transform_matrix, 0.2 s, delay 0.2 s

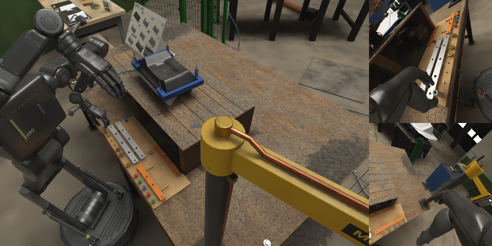R 429 71 639, 0 0 -100, 100 0 0, 96, tips 15 -12 123, 21 106 124, 4 106 125, -13 107 122, -28 104 102. L 35 333 72, 1 0 -100, -99 -15 -1, 32, tips 15 -23 125, 23 -70 126, 7 -70 125, -10 -40 66, -22 -39 60. Base. Camera 885 -399 1090, -27 63 -73, 94 33 -5
right matrix: 0.000 1.000 -0.003 0.429 1.000 0.000 -0.004 0.071 -0.004 -0.003 -1.000 0.639; gripper: 0.096; thumb: 0.015 -0.012 0.123; index: 0.021 0.106 0.124; middle: 0.004 0.106 0.125; ring: -0.013 0.107 0.122; little: -0.028 0.104 0.102
left matrix: 0.147 -0.989 0.007 0.035 -0.989 -0.147 0.000 0.333 0.001 -0.007 -1.000 0.072; gripper: 0.032; thumb: 0.015 -0.023 0.125; index: 0.023 -0.070 0.126; middle: 0.007 -0.070 0.125; ring: -0.010 -0.040 0.066; little: -0.022 -0.039 0.060
base: 0.000 0.000 0.000

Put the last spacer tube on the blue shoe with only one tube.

right matrix: 0.000 1.000 -0.005 0.429 1.000 0.000 -0.004 0.071 -0.004 -0.005 -1.000 0.639
left matrix: 0.147 -0.989 0.004 0.036 -0.989 -0.147 0.001 0.334 -0.001 -0.004 -1.000 0.071; middle: 0.006 -0.071 0.125; little: -0.021 -0.039 0.059
